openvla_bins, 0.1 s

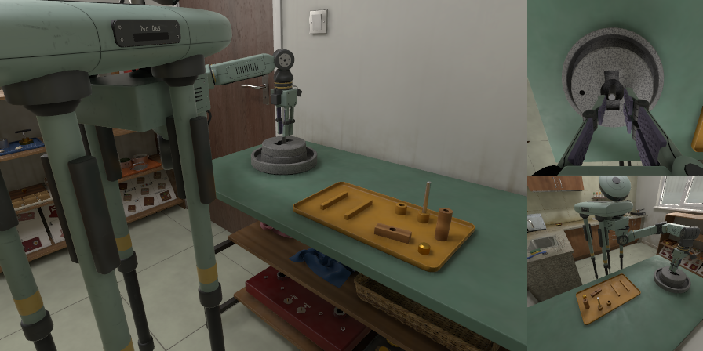R 75 -167 1270, 4 92 39, 66 27 -70, 28. Base. Camera 474, -4 -92 -39

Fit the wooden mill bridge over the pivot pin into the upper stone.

134 133 114 129 139 132 61 128 128 128
